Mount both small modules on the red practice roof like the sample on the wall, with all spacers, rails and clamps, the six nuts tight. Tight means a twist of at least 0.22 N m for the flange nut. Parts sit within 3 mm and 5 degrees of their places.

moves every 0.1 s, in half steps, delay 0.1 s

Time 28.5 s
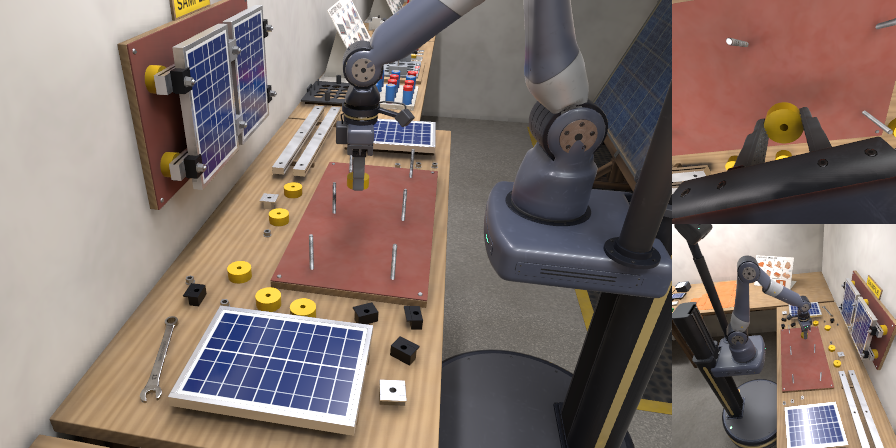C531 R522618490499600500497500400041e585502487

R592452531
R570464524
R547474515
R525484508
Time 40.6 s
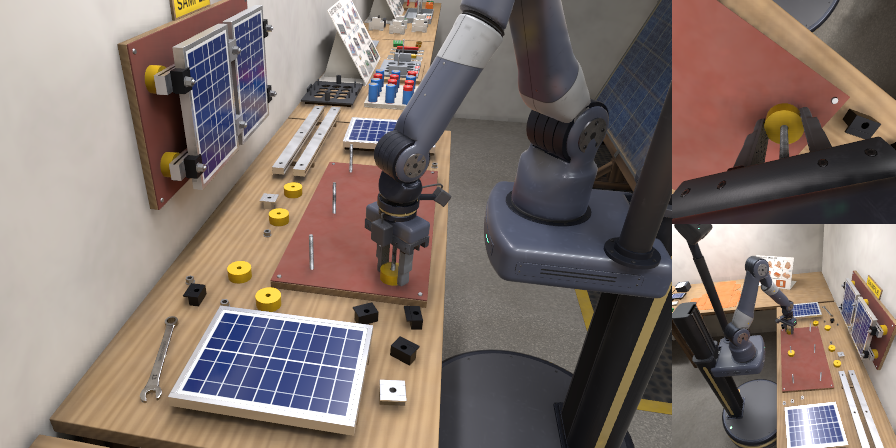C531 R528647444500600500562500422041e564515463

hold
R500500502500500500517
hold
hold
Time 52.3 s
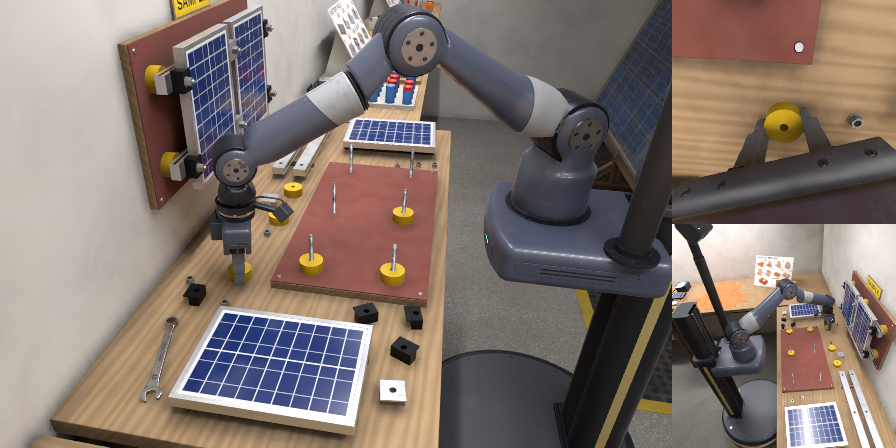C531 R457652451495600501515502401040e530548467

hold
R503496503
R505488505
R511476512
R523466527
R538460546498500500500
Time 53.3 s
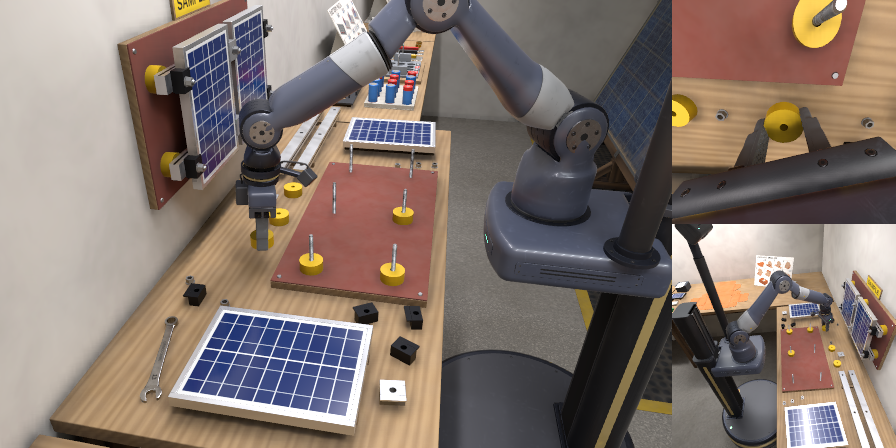C531 R473636469495600500515501401040e544527477

R573432587
R572434585
R572434585500500498500
R570436584
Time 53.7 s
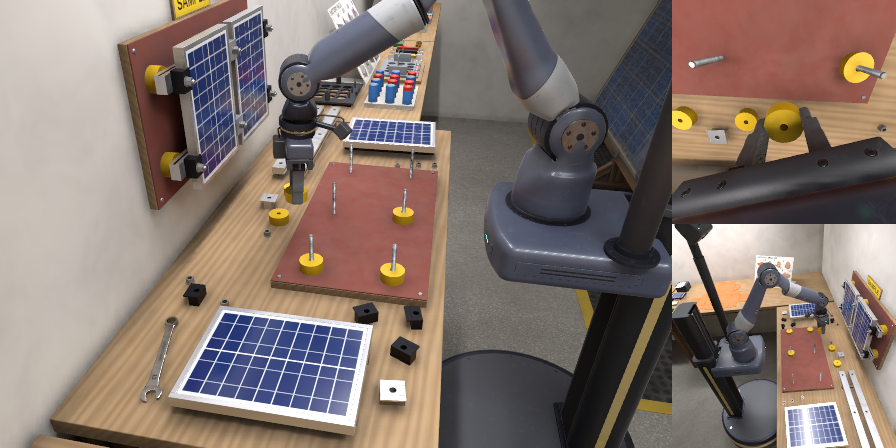C531 R487623485495600500515501401040e560513487

R564440577
R558448566500500500500
R541462548
R524478529
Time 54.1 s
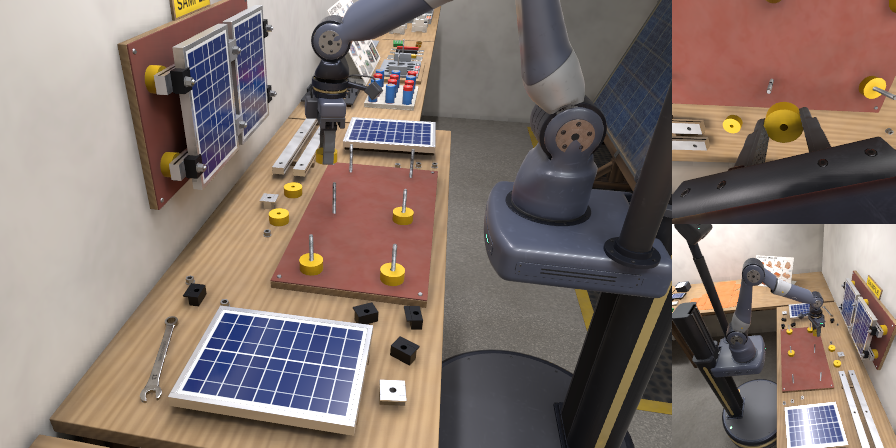C531 R500611501495600499515500401040e574506491

R509492512
R503496505
hold
hold
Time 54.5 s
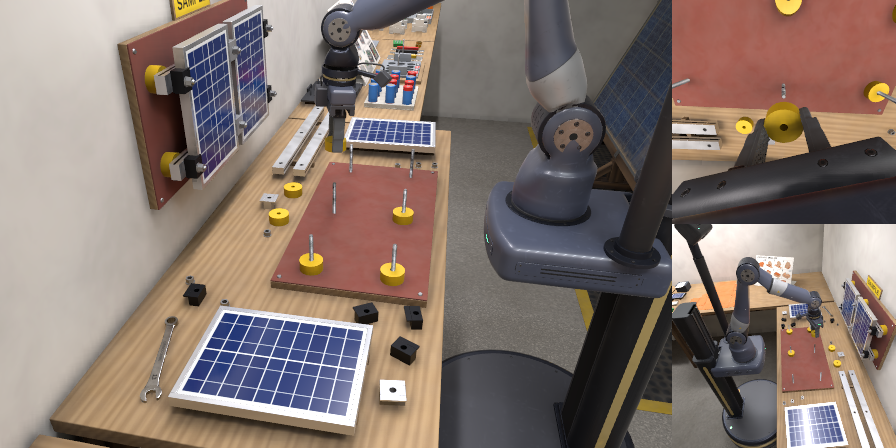C531 R502609503495600500515500401040e575506492

hold
hold
R500500500
hold
R500500500
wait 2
R500510500
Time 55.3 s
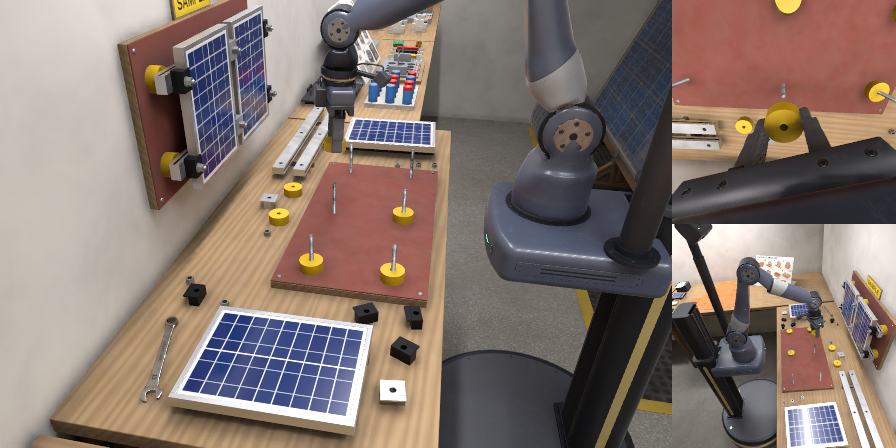C531 R501610503495600500515500401040e575506492

R500524500
R500546500
R502562500
R500564500
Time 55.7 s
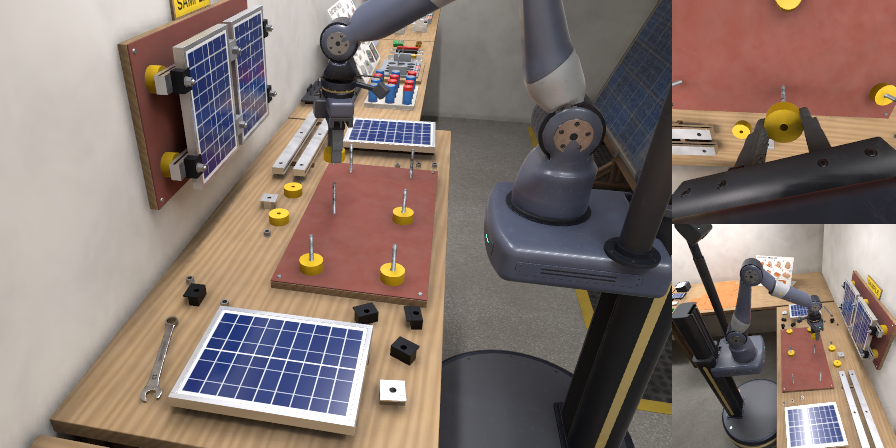C531 R501619503495600499515500401040e570508492

R500554500
R502538501
R502526501
R502520501
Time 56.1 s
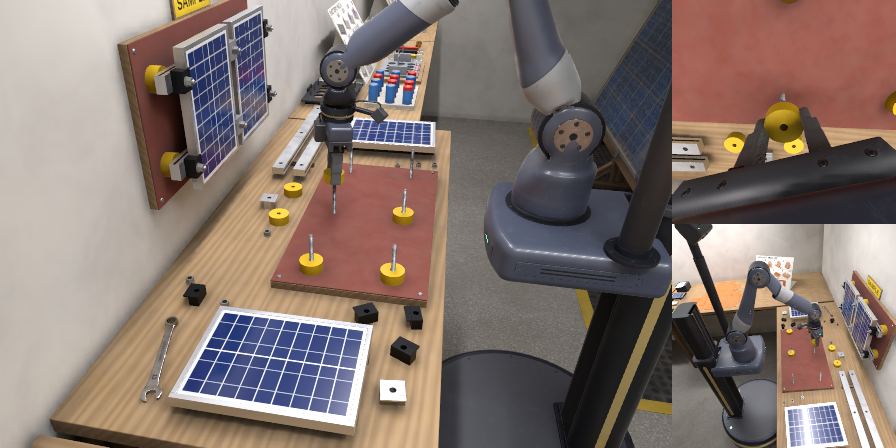C531 R501629503495600499515500401040e564511493

R502524500
R500536500
R500548500
R500556502
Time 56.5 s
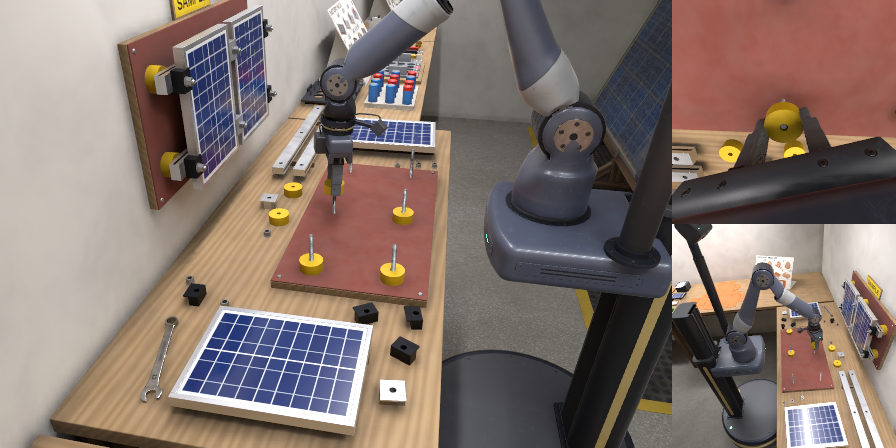C531 R501637503495600499515500401040e559515494

R500556502
R502546500
R502530500
hold
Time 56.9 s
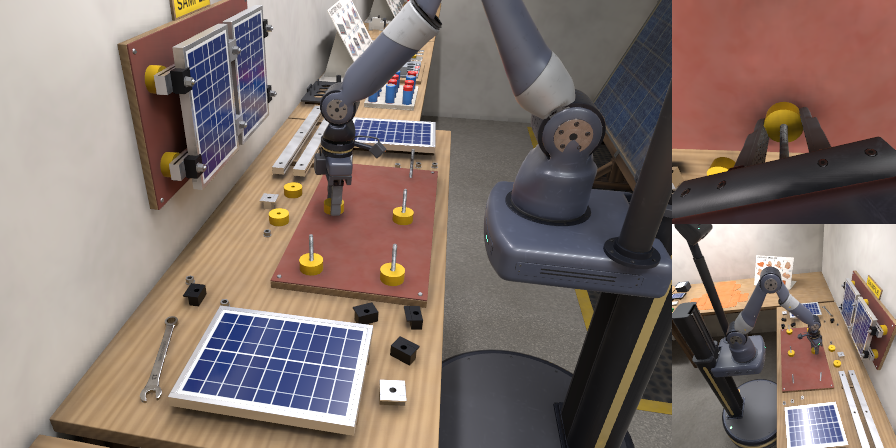C531 R501647503495600500515500401040e553519495

R502502501
hold
hold
R502500500500500498518
hold
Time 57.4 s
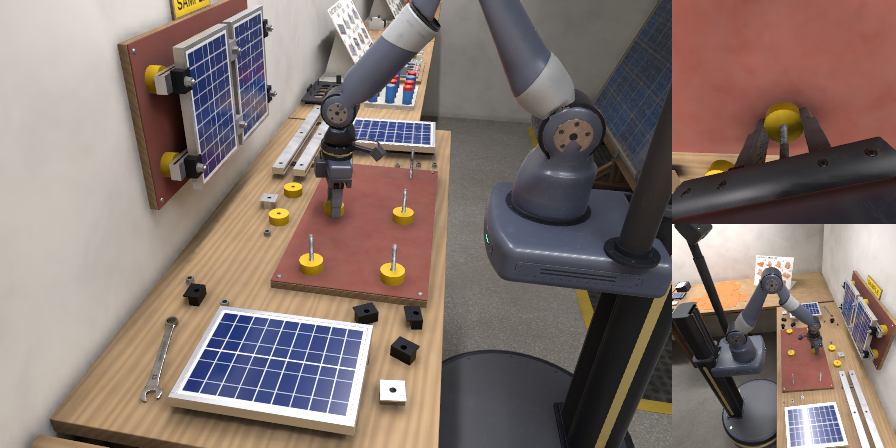C531 R501647503496600500515500401041e552520495

hold
hold
hold
hold
R498494500
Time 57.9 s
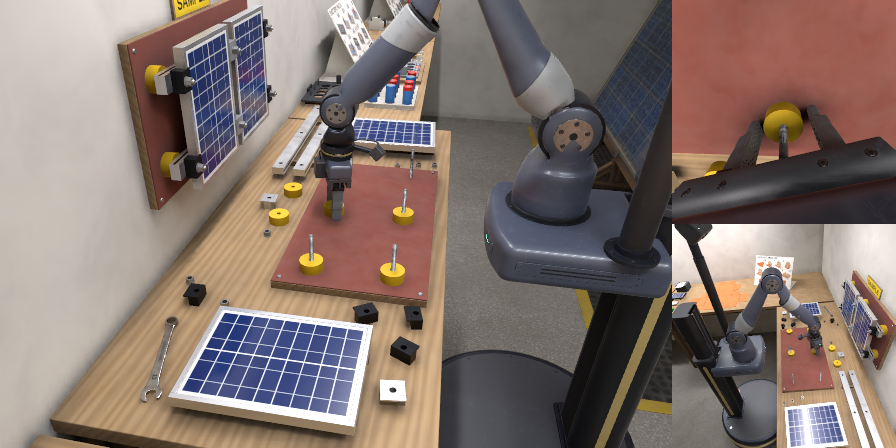C531 R501647503496600499515500401058e552520495

R496488501500502500500
R484484500500506500500
R465484498500512500500
R440482498500520498500
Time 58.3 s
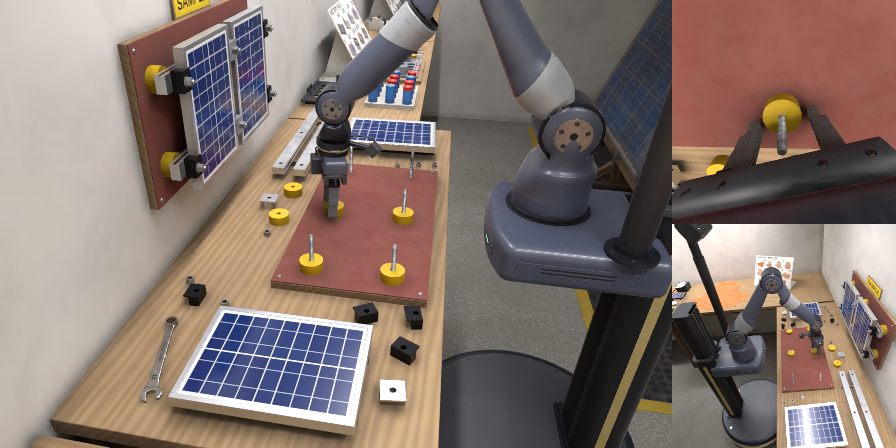C531 R497644503496600500510500401058e552520495

R415480496499530496500
R408480496499532496500
R412480495499530496500
R433482496500522498500
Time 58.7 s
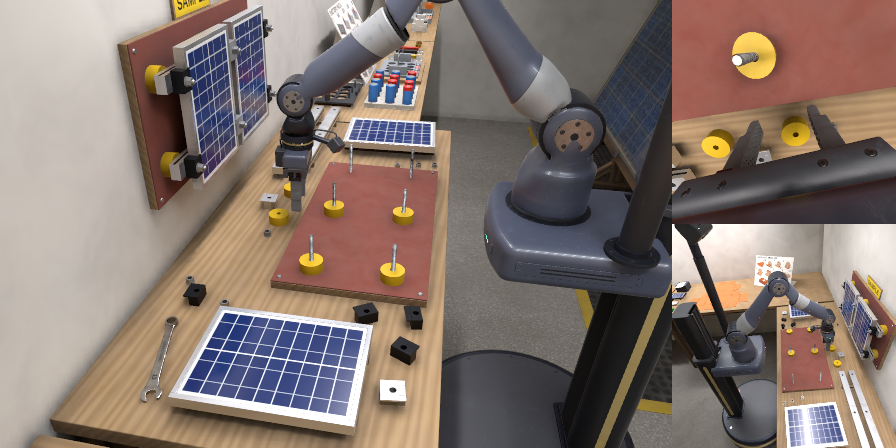C531 R478640502499600500488500401058e543528494

R456488496500516500500
R477492499500508500500
hold
hold
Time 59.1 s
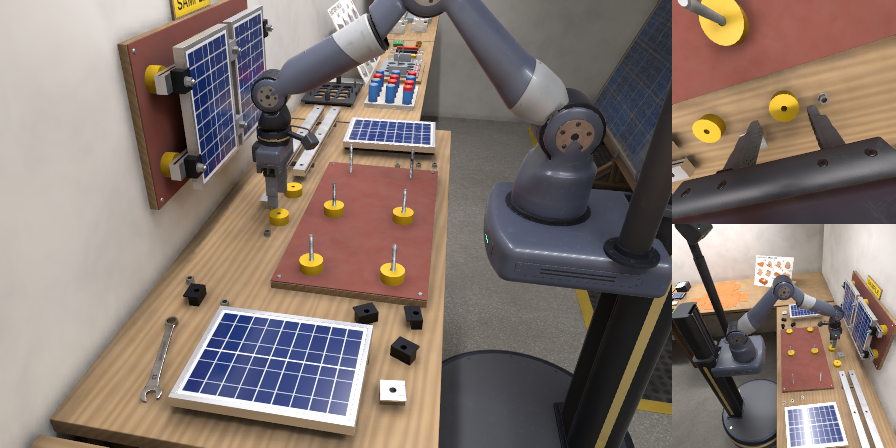C531 R471639501500600500480500402058e540531494

hold
hold
R502512500
R502528500
R502544500
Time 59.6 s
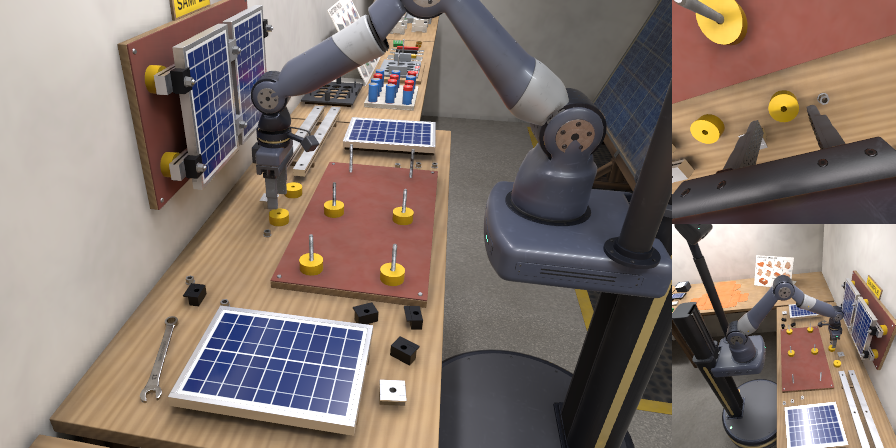C531 R471642501500600500480500402058e539533494

R502550501
R504542501
R502530501
R502516500
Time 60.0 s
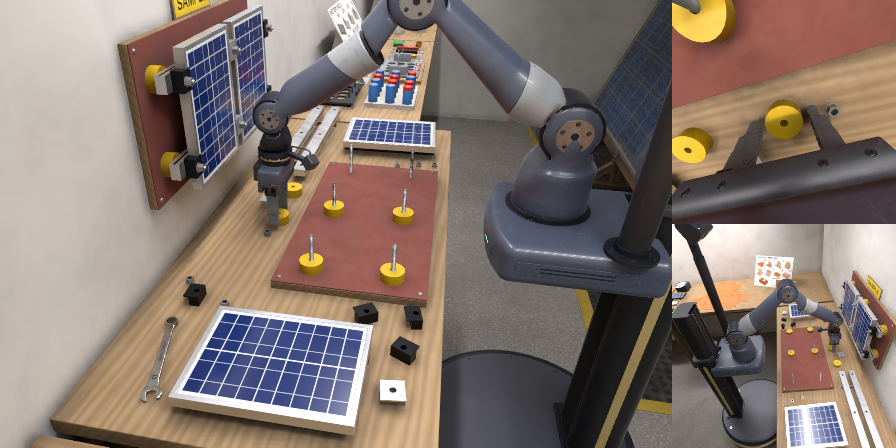C531 R471652501500600500480500402058e535537494

R502504500
hold
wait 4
R502496501
hold
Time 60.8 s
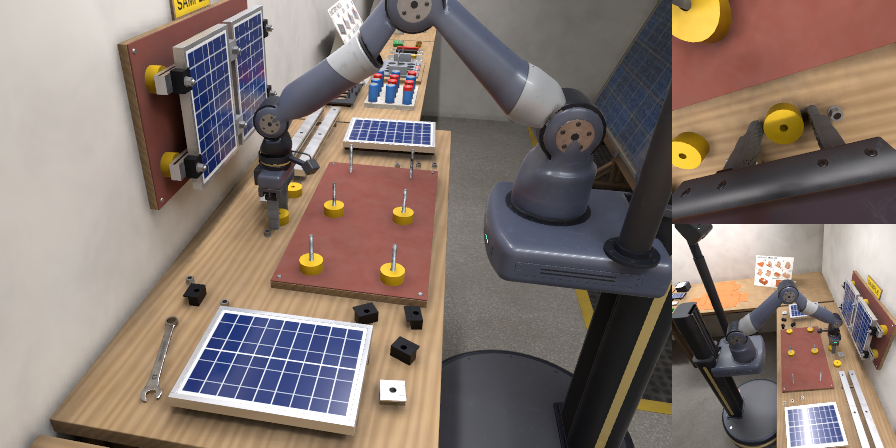C531 R471652501500600500481500402058e535538494

hold
hold
R502498500500500500477
hold
hold
